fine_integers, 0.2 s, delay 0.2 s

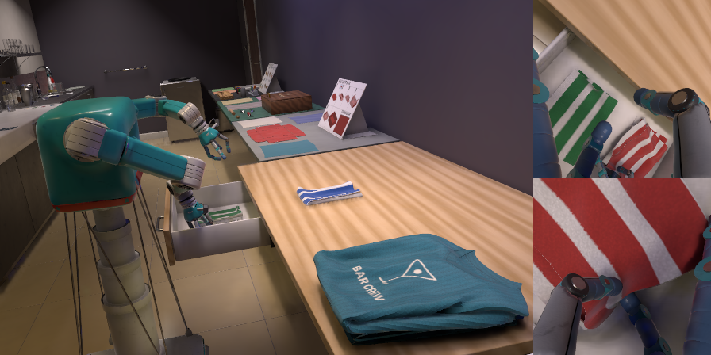R 312 93 664, 33 -4 -94, -93 14 -33, 1, tips 0 -9 120, 89 0 115, 0 5 119, -88 0 115. L 429 305 907, 53 -1 -85, 85 1 53, 33, tips 0 23 123, 93 0 112, 0 -23 123, -91 0 113. Base. Camera 325 -1601 1357, 13 95 -29, 98 -17 -11
31194,9285,66420,-18913,21873,-3705,108,0,-903,12001,8916,0,11454,0,545,11891,-8844,0,11469,42912,30515,90738,18952,19027,5372,3329,0,2340,12294,9270,0,11164,0,-2329,12262,-9115,0,11290,0,0,0

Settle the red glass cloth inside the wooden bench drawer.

31148,9271,66438,-18716,21665,-4031,0,0,-532,11921,8523,0,11761,0,35,11739,-7927,0,12008,42942,30503,90724,18955,19031,5365,3376,0,2369,12292,9527,0,10907,0,-2341,12258,-9478,0,10939,14,0,2
